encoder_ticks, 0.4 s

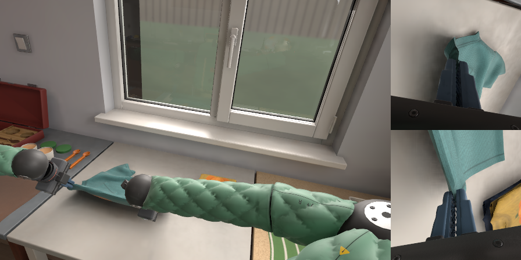R joints 122 52 -124 134 -119 68 1, 675 -208 77, 58 -3 -82, 81 -4 58, 4. L joints 99 50 -98 131 58 -79 -8, 692 144 77, 58 -3 -82, 81 -5 58, 3. Torso joints 466. Base. Camera 104 -405 686, 88 15 -46, 20 -98 7
3434,2640,637,3570,689,2818,2064,4,3178,2618,929,3536,2710,1151,1957,3,466,0,0,2048

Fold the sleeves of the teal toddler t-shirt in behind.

3398,2649,616,3639,552,2852,2158,4,3141,2635,906,3606,2590,1138,2026,4,467,0,0,2048
